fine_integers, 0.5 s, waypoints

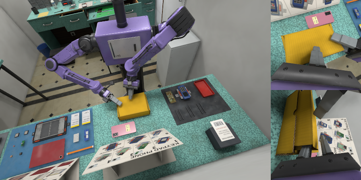R 401 -83 92, 59 76 -28, 31 11 95, 31. L 371 -6 120, 49 -18 -85, -34 -94 1, 0. Base. Camera 806 65 821, -57 -4 -82, 7 99 -10
40106,-8348,9213,9381,21047,16842,3089,37117,-584,11957,28872,-5086,8085,0,0,0,0

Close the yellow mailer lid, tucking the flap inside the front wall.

37722,-13505,10572,9419,21048,16862,3101,37027,-631,11872,28883,-5094,8064,0,5,-6,-2
